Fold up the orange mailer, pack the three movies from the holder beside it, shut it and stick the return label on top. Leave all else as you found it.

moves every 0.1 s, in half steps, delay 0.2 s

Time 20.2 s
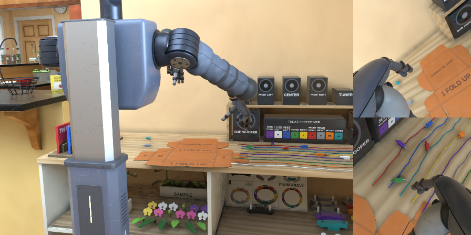C510 R565583687462588528591541495096t515488623i524605624m506606625r490540566l478539560e561533592 L499531673500600500476500403096t515512623i524395624m506394625r490460566l478461560e414500654

hold
R500504500t500501500i500499500m500499500 L499502501500498500500t500499500i500501500m500501500
R500524500t500509501i500488501m500491500 L491516508497486497500t500491501i500512501m500509500
R500550500t500511501i500485501m500488500 L483534517495472491500t500488501i500515501m500512500
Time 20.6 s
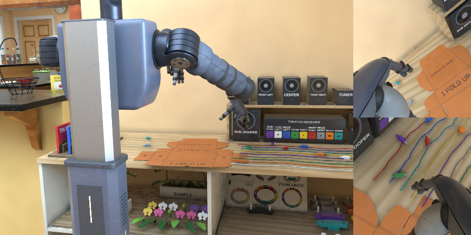C510 R563583687460588526590543494096t515488623i524605624m506606625r490540566l478539560e560532594 L499531673500600500476500403096t515512623i524395624m506394625r490460566l478461560e414500654

R500574500t500515501i500486500m500488500 L476548527492458485500t500485501i500514500m500512500
R500588500t500512500i500488500m500488500 L471556534491448484500t500488500i500512500m500512500
R499588499t500512500i500488500m500488500 L468564536488440484500t500488500i500512500m500512500
R500574500t500513500i500487500m500488500 L464570538487436482500t500486500i500513500m500512500e489544494
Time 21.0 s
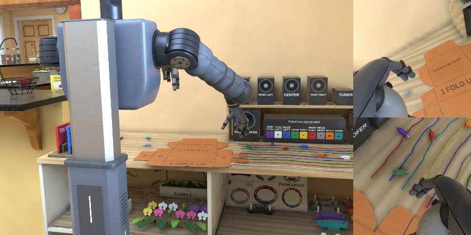C510 R563595687460588526590543494075t515501624i524589625m506594625r490540566l478539560e557536595 L495539677508600496500496400075t515498624i524410625m506406625r490460566l478461560e412505653

R500542500t500513500i500488500m500488500 L461574540488436481500t500487500i500512500m500512500
R500512500t500511500i500495500m500488500 L459574542488438481500t500489500i500505500m500512500
Rt500508500i500495500m500495500 L461574537490442482500t500497500i500505500m500505500
Rt500502500m500495500 L466574533492448485500t500498500m500505500
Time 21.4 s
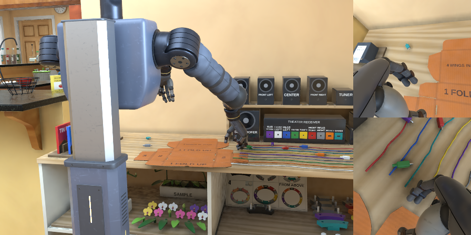C510 R564608687460588526590543494045t515516624i524574625m506579625r490540566l478539560e552540596 L488554686524597495544484412045t515483624i524426625m506421625r490460566l478461560e410515652

Rt500502500m500497500 L470576529494456487500t500497500
Rt500505499i500497499m500495499r500500499l501500499 L474580525492464488500t500493499i500503499m500505499l501500499e491536487
Rt500502500i500499500m500498500r501500500 L476586524493466490500t500498500i500501500m501502500l501500500
Rt500506499i500497500m500497499r500500499 L475590523495466491500t500494499i500503500m500504499r500500499l500500499
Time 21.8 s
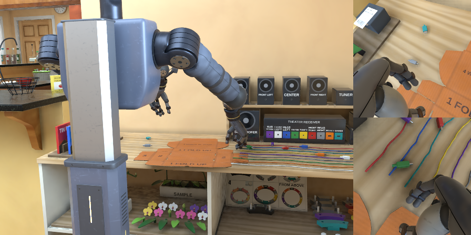C510 R564608687460588526590543494036t515521624i524571625m506572625r490540566l478539560e552540596 L481571693536593499571472435036t515479624i524429625m506428625r490460566l478461560e407526649

Rt500499500i500501500m500501500r500500501 L475592520495466491500t500502500i500499500m500499500r500500501l500500501
Ri500501500 L478588520496468490500i500499500l500500501
L479584519496472490500r500500501l501500500
L478576517495474491500e509520486
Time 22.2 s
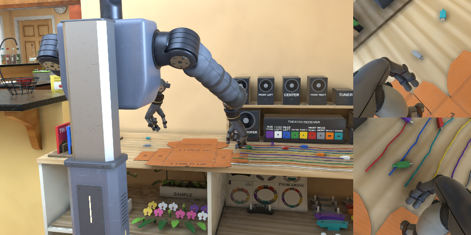C510 R564608687460588526590543494030t515525624i524569625m506570625r490540566l479539559e552540596 L476590698542591505582464456030t515475624i524430625m506430625r490460566l479461560e407534645

L482564513495478494500l500500499e512512489
L488548511497482494500e513510491
L491528505
L496508501500496500500
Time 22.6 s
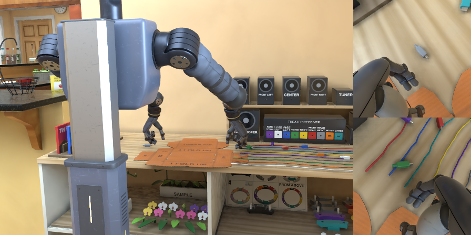C510 R564608687460588526590543494033t515523624i524571625m506571625r490540566l479539559e552540596 L473606702546588510587458473034t515478624i524429625m506429625r490460566l479461559e410539642

hold
hold
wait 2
R496512498 L501512499
R492524500 L504524499
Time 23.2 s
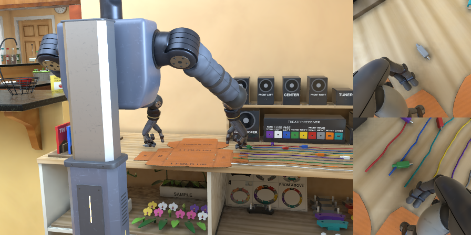C510 R564608687460588526590543494033t515523624i524571625m506571625r490540566l479539559e552540596 L472608702546588511587457476034t515478624i524429625m506429625r490460566l478461559e411540641

R493528501 L504528499
R494526500 L503524500
R496516498 L501516499
Rm500503502 Lm500497502
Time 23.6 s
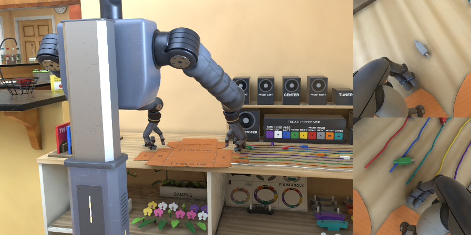C510 R562612687460588526590543494032t515523624i524571625m506570624r490540566l479539559e550541597 L473612702546588511587457476034t515478624i524429625m506429625r490460566l478461559e413541640

R496514501
Rm500505503 Lm500495503
hold
R493512501m500507504 Lm500494504
R487510501 L511508498m500493504
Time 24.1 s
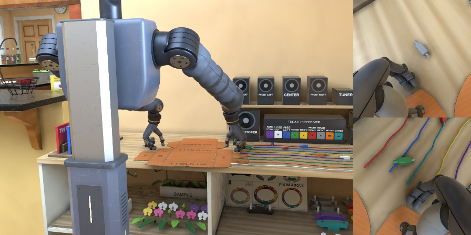C510 R563612687461588526591542494031t515523624i524570625m506568623r490540566l479539559e550541597 L472613702546588512587458476032t515478624i524429625m506432623r490460566l478461559e414541639

R483506502m500508504 L519504497
R479504503 L523502496m500493503
R480504502 L520500495
R486504502
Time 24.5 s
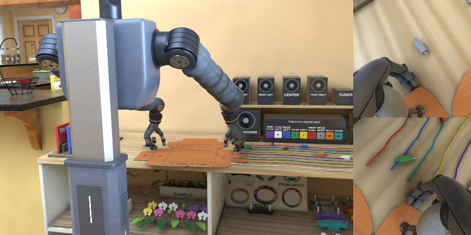C510 R561612687461588526591542494033t515523624i524571625m506571626r490540566l479539559e550541597 L474612702546588512587458476034t515478624i524429625m507429626r490460566l478461559e415540639

Rm500502501 L507504499
R487506504m500500501 L501504501m499500501
R481504506m500499500 L496500504
R475502511m500497500 L488498508m500502500
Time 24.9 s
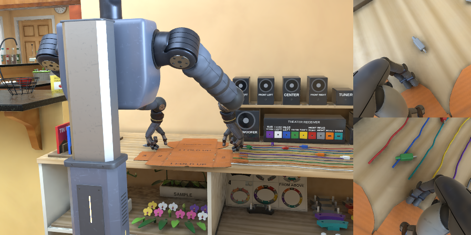C510 R559611687461588526591542494035t515523624i524571625m506576627r490540566l479539559e550542597 L475611702546588512588458476036t515478624i524429625m507425627r490460566l478461559e417540639

R471498513m500495500 L484496509
R468494512 L480494510m500504498
R468492512500500503500m500492499 L480490510m500506498
R468490512m500491498e492492512 L480488510m500507498
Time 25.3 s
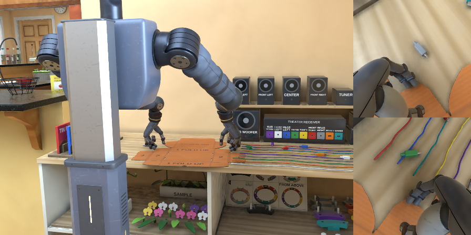C510 R555610689461588526591542494036t515523624i524571625m507578627r490540566l479539559e548542598 L472610703546588511587458476037t515478624i524429625m506423627r490460566l478461559e414540640

R465488515m500490497 L478488512m500509498
R461486516m499489497 L477486513
R457486517m499489496 L475486514m500511497
R457486517m499488496 L478486512m500511497
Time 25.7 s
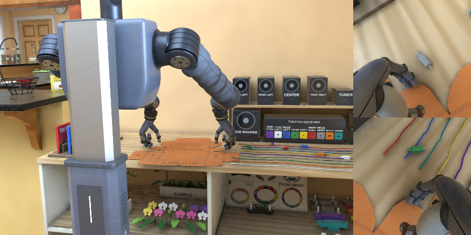C510 R550608692461588526590542493036t515523624i524571625m507576627r490540566l479539559e547541600 L467608706546588511588458476037t515478624i524429625m506423627r490460566l478461559e409540641

R457486517 L481484512m499512496
R458486516m499488496 L490484509m499512497
R458486513m499487497 L495484507m499512497
R458484513 L498484504m500512497e490488509
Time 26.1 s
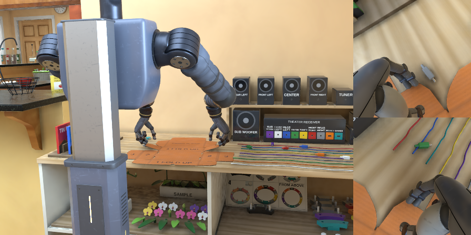C510 R543605694461589525591542493035t515523624i524571625m506575625r490540566l479539559e543540603 L461605709545588512588458476035t515478624i524429625m506426625r490460566l478461559e404539643

R458484513m500486497 L503482503
R455482513m500486497 L515478502
R456480510m500487497 L524478497m499508499
R470486505 L520484495m499505500
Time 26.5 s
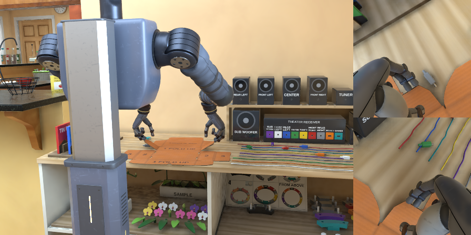C510 R538601696462589526591541493033t515523624i524571625m506571624r490540566l479539559e541539605 L459601710545588512588458476032t515478624i524429625m507432623r490460566l478461559e401537644

R493498501m500496501 L503492500m499501502
R521510497m500502502 L476504506m500495502
R543512494m500508503 L458512508m501492502
R533510492m500510502 L469512504
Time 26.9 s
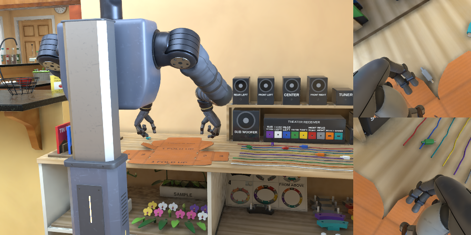C510 R534598698460588525590543494028t515523624i524571625m506560622r490540566l479539559e540539606 L461598710546588511587457476030t515478624i524429625m505437623r490460566l478461559e402536645

Rm500508502 Lm501495501
hold
hold
R510530496m500501500 L482530498
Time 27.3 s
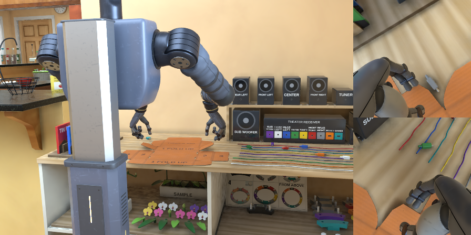C510 R539600696460588526590543494032t515523624i524571625m506570625r490540566l479539559e542539605 L456600711546588511587457476033t515478624i524429625m507429625r490460566l478461559e397537644

R516558494500498500500 L468558497
R509558495 L476558497
R494538500 L499540499
R479520503 L520520495
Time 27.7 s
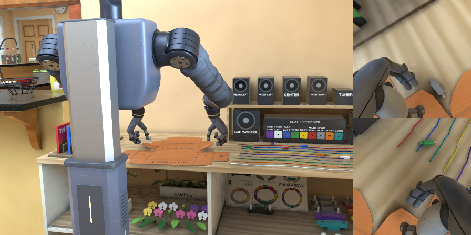C510 R542608695460588525590543494033t515523624i524571625m506571625r490540566l479539559e541540605 L452607710546588511587457476034t515478624i524429625m507429625r490460566l478461559e396540643

R469504504e490500507 L532504493
R469482504503500503500e504498499 L533482495502500496500
R477466504505498506500e516498491 L524466497503500492500
R474460504507498507500 L524458497505502490500
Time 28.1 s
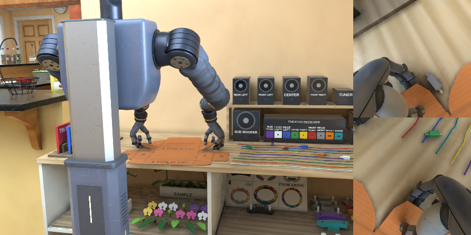C510 R537611696459588525590543495033t515523624i524571625m506571625r490540566l479539559e538541606 L456611710547588511587457476034t515478624i524429625m507429625r490460566l478461559e400541642

R467462505507498507500 L532462493503502492500
R460468506507498510500 L540468494502502490500e504490504
R453476507507498510500 L547474493503504489500
R446488508507496510500 L553486493505504488500
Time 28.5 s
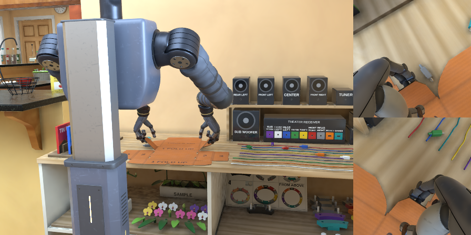C510 R530602698454584529588548498034t515523624i524572625m506571625r490540566l479539559e541541604 L463603709553584513584452474034t515478624i524428625m507429625r490460566l478461559e399540642

R441498509508496512500 L556498490504504486500
R444512510511496512500 L556514490504504486500
R451526509511496512500 L550526493506504486500
R460538506509496513500m500499500 L540538494506504486500m499501500
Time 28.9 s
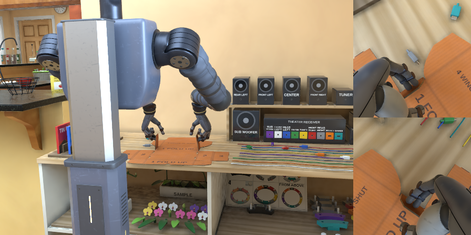C510 R519600700447578533583555503034t515523624i524571625m506572625r490540566l479539559e539543604 L474600707561578514578445470034t515478624i524429625m507428625r490460566l478461559e403540642

R473542506508496512500 L529542496504504486500
R486530502505498506500 L514528498502502490500
R496504501 L501504499
R509466498 L490466501
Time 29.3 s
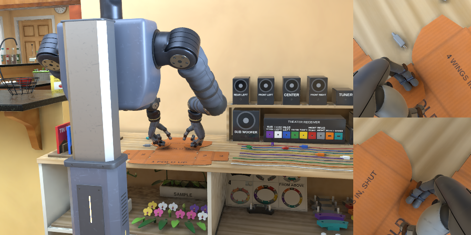C510 R511608701440571536578562509033t515523624i524571625m506571625r490540566l479539559e534547602 L483608706568571514571439466034t515478624i524429625m506429625r490460566l478461559e407544639

R519436497e537482496 L481436503501500501500m500499500e464482519
R526432496499502493500 L474432504502496509500
R531444496497506484500 L470446503503494516500
R536458495496508477500 L466458507503492521500
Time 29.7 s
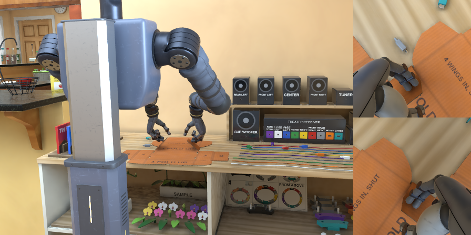C510 R513599701440571537579561509033t515523624i524571625m506571625r490540566l479539559e538546602 L480599706568572515572439466034t515478624i524429625m506429625r490460566l478461559e403543640

R537468491494508473500 L459470505501492528500
R549486467482506462500 L444486486496494541500
R563502441471502453500 L426502462488496553500
R571510423469500453500 L409510450484498557500e490488507
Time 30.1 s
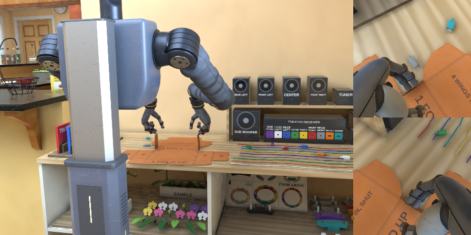C510 R522591699457583536589545502033t515523624i524571625m506571625r490540566l479539559e542542603 L471591707552583520584455469034t515478624i524429625m506429625r490460566l478461559e401538644

R577516415470500457500 L401516441483500550500e470498503
R583538415480502475500 L394538444490500531500e435518491
R582562421492500491500 L395562452
R575570431 L405572459497500503500
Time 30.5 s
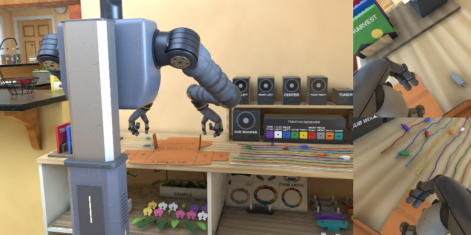C510 R539595681487598516599514495033t515523624i524571625m506571625r490540566l479539559e547540600 L450594696518598512595485473034t515478624i524429625m506429625r490460566l478461559e398536645

R561564445e537510445 L424564466
R537540470 L456540480
L485514495
hold
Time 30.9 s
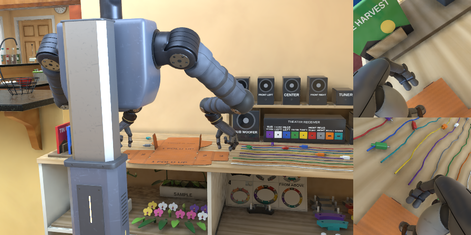C510 R554609668488598515599513495033t515523624i524571625m506571625r490540566l479539559e557544587 L431608687515598510596488474034t515478624i524429625m506429625r490460566l478461559e380543639

hold
hold
hold
hold
hold
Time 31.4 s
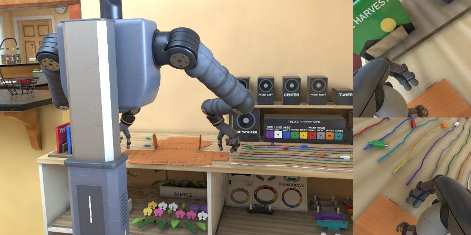C510 R554609667488598515599513495033t515523624i524571625m506571625r490540566l479539559e558544585 L430609687516598510596488474034t515478624i524429625m506429625r490460566l478461559e378543638

hold
R497508500 L501508499
R496516501 L503518500
R494522503 L504522502
R494520503 L507520502
R491512502 L510512499
